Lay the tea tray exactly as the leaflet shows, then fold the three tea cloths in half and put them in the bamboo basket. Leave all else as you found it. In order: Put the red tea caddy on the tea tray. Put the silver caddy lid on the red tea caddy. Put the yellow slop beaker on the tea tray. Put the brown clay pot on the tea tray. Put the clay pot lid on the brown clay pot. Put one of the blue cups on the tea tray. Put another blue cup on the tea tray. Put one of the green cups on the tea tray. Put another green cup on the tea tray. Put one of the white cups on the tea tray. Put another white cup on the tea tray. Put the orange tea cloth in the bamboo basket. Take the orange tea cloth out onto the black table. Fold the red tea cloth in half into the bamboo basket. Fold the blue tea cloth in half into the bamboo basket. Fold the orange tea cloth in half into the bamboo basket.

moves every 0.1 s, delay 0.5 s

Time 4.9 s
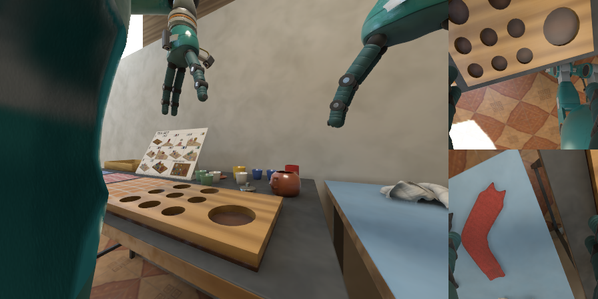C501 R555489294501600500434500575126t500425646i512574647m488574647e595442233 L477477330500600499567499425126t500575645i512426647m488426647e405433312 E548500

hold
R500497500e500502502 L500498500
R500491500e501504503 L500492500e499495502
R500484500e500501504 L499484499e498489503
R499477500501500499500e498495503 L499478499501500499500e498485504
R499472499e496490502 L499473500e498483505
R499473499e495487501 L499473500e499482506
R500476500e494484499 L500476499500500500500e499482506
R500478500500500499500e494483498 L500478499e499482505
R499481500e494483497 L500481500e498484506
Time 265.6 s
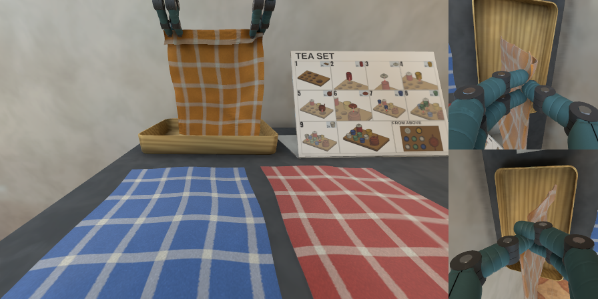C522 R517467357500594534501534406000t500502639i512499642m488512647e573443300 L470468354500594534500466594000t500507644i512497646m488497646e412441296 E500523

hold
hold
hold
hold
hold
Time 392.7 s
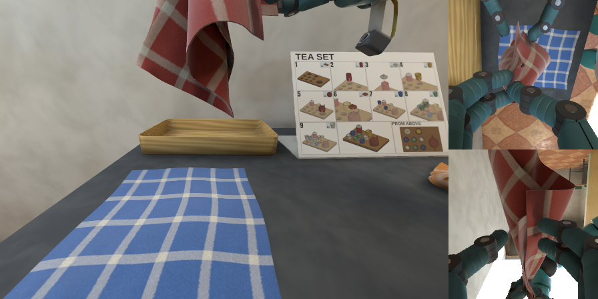C522 R510474306402517500500500400030t500476646i512523647m488523647e617501264 L498447303500600500504500400000t500492640i512482644m488484645e428413287 E500523

Rt500505500i500494500m500495500
Rt500505500i500494500m500495500
Rt500505500i500494500m500495500
Rt500505500i500494500m500495500
Rt500505500i500494500m500495500
Rt500505500i500494500m500494500
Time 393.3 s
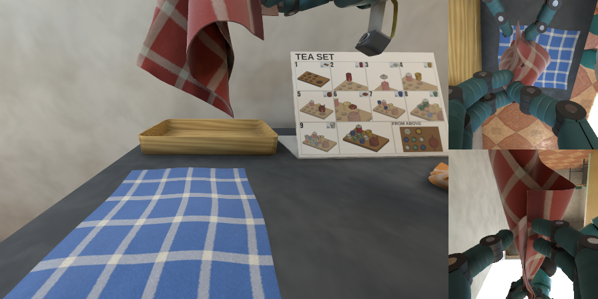C522 R510474306402517500500500400015t500483646i512515647m488516647e617501264 L498447303500600500504500400000t500492640i512482644m488484645e428413287 E500523

Rt500505500i500494500m500494500
Rt500505500i500494500m500494500
Rt500506499i500495499m500494499
Rt500505499m500493499
Rt500513493i500488494m500490495
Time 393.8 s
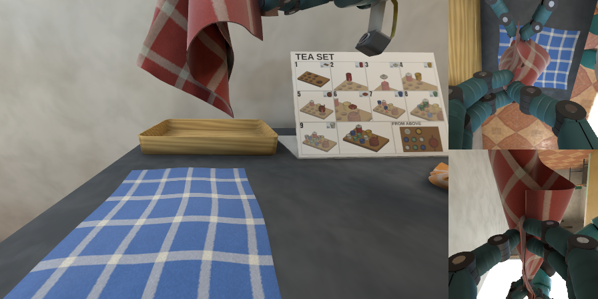C522 R510474306402517500500500400000t500490646i512506647m488509647e617501264 L498447303500600500504500400000t500492640i512482644m488484645e428413287 E500523

Rt500523487i500480490m500482491
Rt500531480i500474485m500476486
hold
hold
Rt500529482
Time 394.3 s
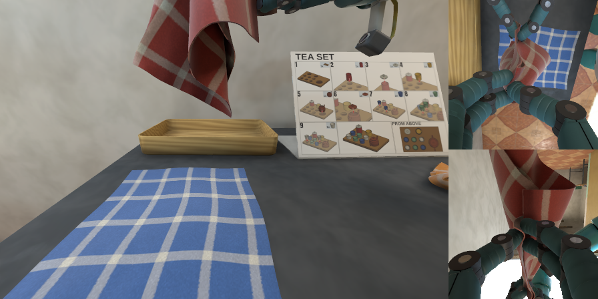C522 R510474306402517500500500400000t500492647i512505648m488505648e617501264 L498447303500600500504500400000t500492640i512482644m488484645e428413287 E500523

hold
hold
hold
hold
hold
hold
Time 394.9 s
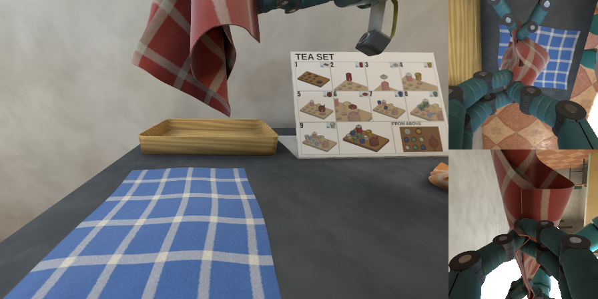C522 R510474306402517500500500400000t500494646i512504648m488503647e617501264 L498447303500600500504500400000t500492640i512482644m488484645e428413287 E500523

hold
hold
hold
hold
hold
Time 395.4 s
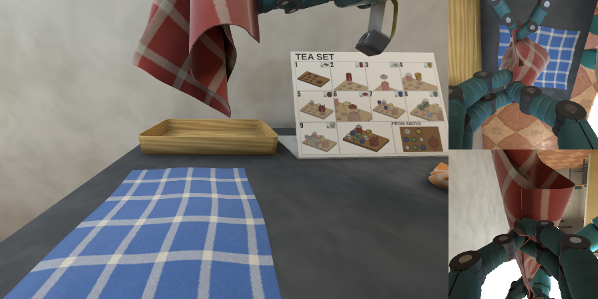C522 R510474306402517500500500400000t500494646i512504648m488503647e617501264 L498447303500600500504500400000t500492640i512482644m488484645e428413287 E500523

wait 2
R501499500500500499500 L499499500500500498500
R501497500500500497500 L497499500500500496500
R501495500500500495500 L496499500500500495500
R501494500500500493500 L496499500500500494500
R502493500500500492500 L496498500500500493500e483502497
R502492499500500492500 L496498500500500491500
R502491499500500491500 L495499500500500490500
R502491500500500490500 L494500500500500490500
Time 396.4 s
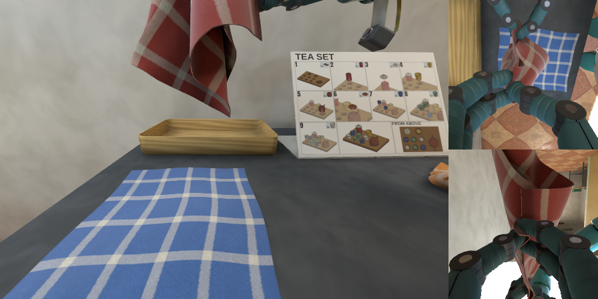C522 R511473306402522500500500400000t500494646i512504648m488503647e617498265 L497447303505600500504500400000t500492640i512482644m488484645e425414287 E500523

R502490500500500489500 L495500500500500489500
R502489500500500488500 L495500500500500488500
R502489500500500487500 L494500500500500488500
R502489500500500487500 L494499500500501487500
R503488500500500486500t500528482 L495499500500501486500
